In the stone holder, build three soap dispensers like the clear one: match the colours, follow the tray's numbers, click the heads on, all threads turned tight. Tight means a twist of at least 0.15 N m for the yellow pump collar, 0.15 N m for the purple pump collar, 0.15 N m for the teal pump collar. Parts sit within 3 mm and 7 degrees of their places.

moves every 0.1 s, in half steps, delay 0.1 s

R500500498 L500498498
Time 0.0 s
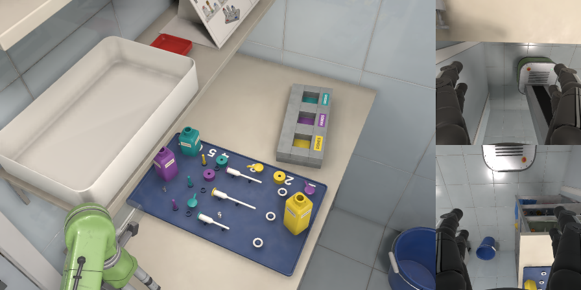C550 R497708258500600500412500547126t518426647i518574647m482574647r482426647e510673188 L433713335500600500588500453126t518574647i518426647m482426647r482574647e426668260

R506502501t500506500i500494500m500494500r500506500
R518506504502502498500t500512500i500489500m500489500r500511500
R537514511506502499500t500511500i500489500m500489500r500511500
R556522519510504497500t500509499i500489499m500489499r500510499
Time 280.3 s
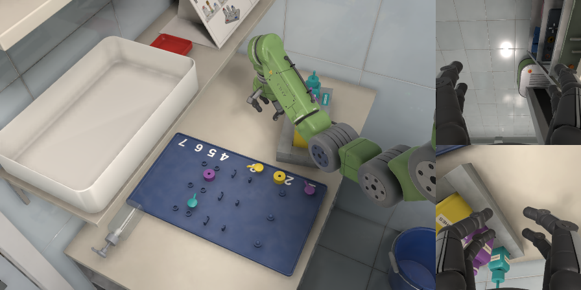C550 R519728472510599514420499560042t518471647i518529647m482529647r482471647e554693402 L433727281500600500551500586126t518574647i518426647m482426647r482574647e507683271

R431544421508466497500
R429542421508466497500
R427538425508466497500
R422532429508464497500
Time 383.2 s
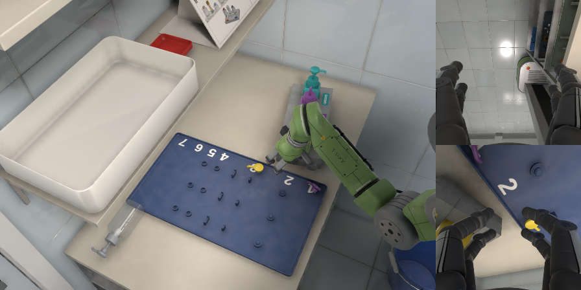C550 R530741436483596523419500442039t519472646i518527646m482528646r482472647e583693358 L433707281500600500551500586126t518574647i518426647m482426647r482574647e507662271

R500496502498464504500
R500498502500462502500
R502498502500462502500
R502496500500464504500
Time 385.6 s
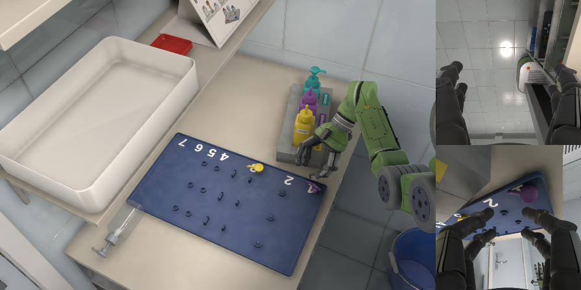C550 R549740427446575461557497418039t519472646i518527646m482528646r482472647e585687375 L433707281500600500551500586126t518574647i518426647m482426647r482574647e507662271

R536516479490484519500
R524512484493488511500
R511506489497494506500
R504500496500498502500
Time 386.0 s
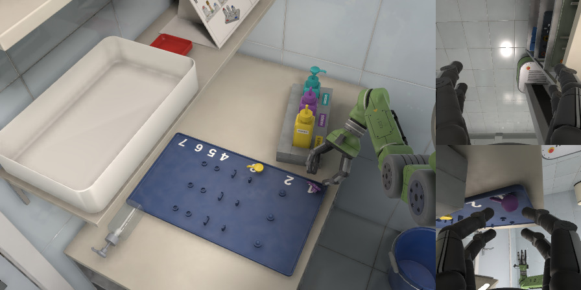C550 R555743423442564450566500425039t519472646i518527646m482528646r482472647e588684380 L433707281500600500550500586126t518574647i518426647m482426647r482574647e507662271

R500498498
hold
hold
hold
R500504496497498506500
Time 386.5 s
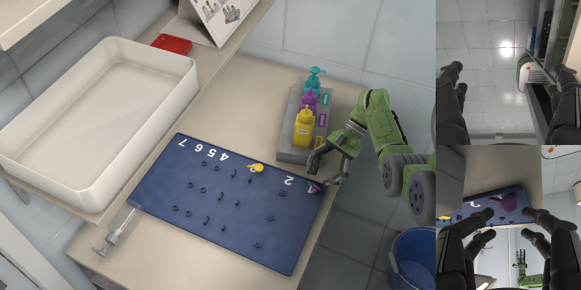C550 R555743423442564450566500425039t519472646i518527646m482528646r482472647e588684380 L433707281500600500551500586126t518574647i518426647m482426647r482574647e507662271

R499510494497496512500
R491516487497496514500
R484520480497498510500
R484518480
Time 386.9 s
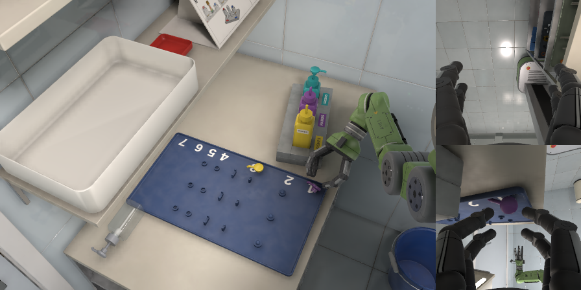C550 R554745422439559447567503426039t519472646i518527646m482528646r482472647e588684382 L433707281500600500551500586126t518574647i518426647m482426647r482574647e507662271

R489512487500500502500
hold
R500500496
hold
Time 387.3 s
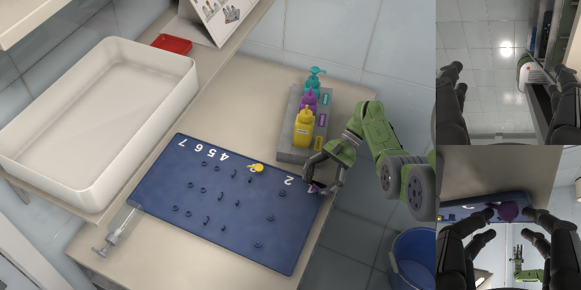C550 R551748419438557446568504426039t519472646i518527646m482528646r482472647e588686380 L433707281500600500551500586126t518574647i518426647m482426647r482574647e507662271

Rt500505500i500495500m500495500r500506500
Rt500510500i500490500m500490500r500511500
Rt500503499i500495499m500496499r500505499
Rt500501500i500501500m500499500r500501500
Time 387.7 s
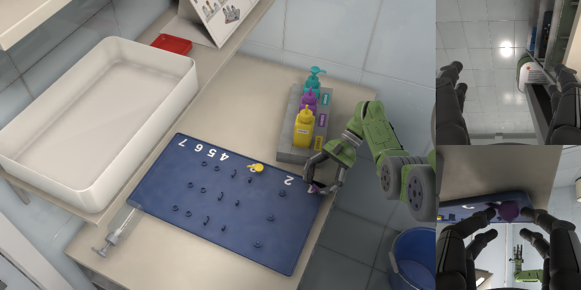C550 R551748419438557446567504426031t519477647i518524647m482524646r482477647e588686380 L433707281500600500551500586126t518574647i518426647m482426647r482574647e507662271

Rt500504500i500502500m500496500r500503500
Rt500504499i500495499m500496499r500505499
Ri500493499m500495499r500506499
Rt500503499i500492499m500496499r500505499
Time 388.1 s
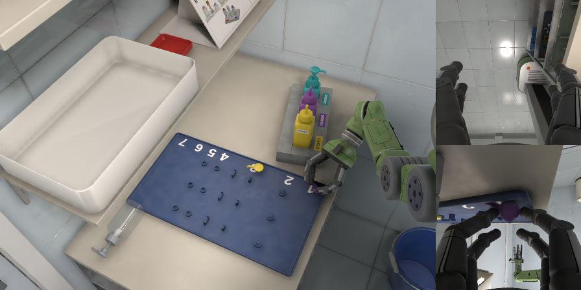C550 R551748419438557446567504426027t519480646i518524647m482519646r482481646e588686380 L433707281500600500551500586126t518574647i518426647m482426647r482574647e507662271

Ri500494499
hold
Rt500504499
R500492500
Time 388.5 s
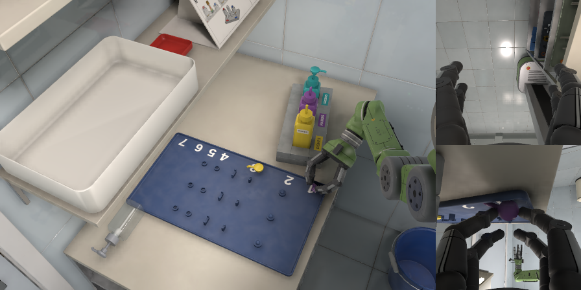C550 R551748419438557446567504426026t519479646i518521647m482515645r482486645e588686380 L433707281500600500551500586126t518574647i518426647m482426647r482574647e507662271

R500480500
R503462506502502496500
R510444517507508493500
R517432532509514487500
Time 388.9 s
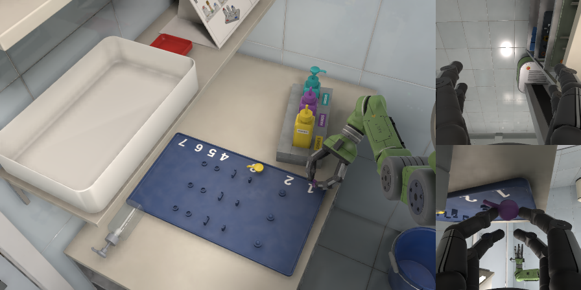C550 R552743421439559448566504425026t519479646i518521647m482515645r482486645e588685379 L433707281500600500551500586126t518574647i518426647m482426647r482574647e507662271

R522432544512520481500
R521440552512526479500
R521448554512528479500
R519452552510528479500
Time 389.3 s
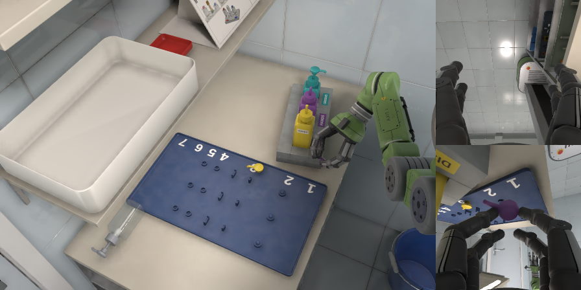C550 R556730431440572464554502416026t519479646i518521647m482515645r482486645e588682377 L433707281500600500551500586126t518574647i518426647m482426647r482574647e507662271

R520456550510528477500
R516462548508528479500
R512466545506530478500
R510470543506530480500
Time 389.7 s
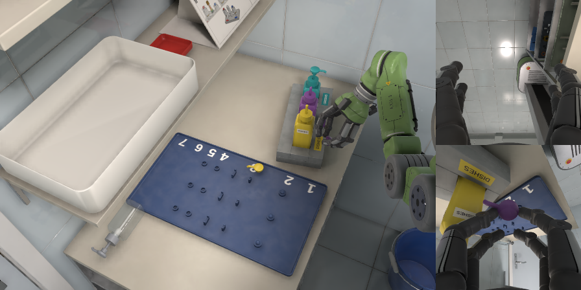C550 R560720444449584483532500405026t519479646i518521647m482515645r482486645e588682379 L433707281500600500551500586126t518574647i518426647m482426647r482574647e507662271

R506472541506530480500
R504476539504532480500
R503476538504532480500
R499478536504532482500
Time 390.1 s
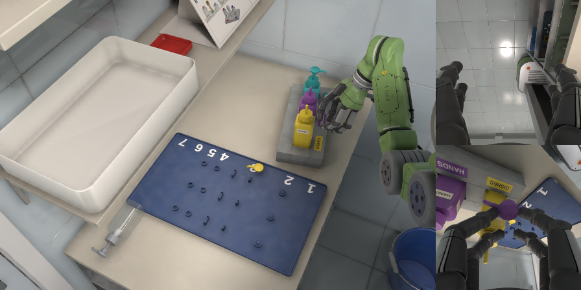C550 R561716452458590495512500401026t519479646i518521647m482515645r482486645e587682381 L433707281500600500551500586126t518574647i518426647m482426647r482574647e507662271

R497480534501534484500
R497482534499534484500
R497480532499534484500
R497482532497534484500
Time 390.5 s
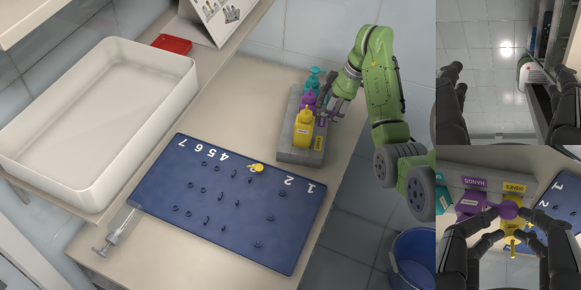C550 R561712461471596506484501401026t519479646i518521647m482515645r482486645e584681386 L433707281500600500551500586126t518574647i518426647m482426647r482574647e507662271

R495484532497534484500
R493486530497534486500
R493486528495534488500
R491486527495534488500
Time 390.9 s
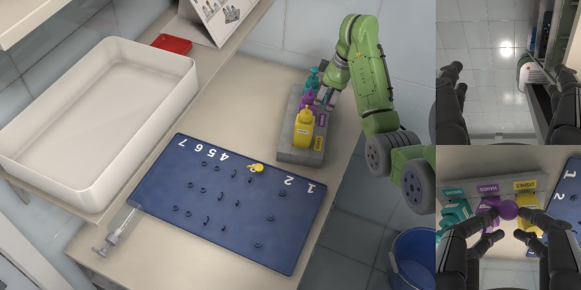C550 R559709468484598508460501408026t519479646i518521647m482515645r482486645e581678393 L433707281500600500551500586126t518574647i518426647m482426647r482574647e507662271

R491486527495534488500
R492488525493534487500
R492488525493534489500
R490490525493536489500
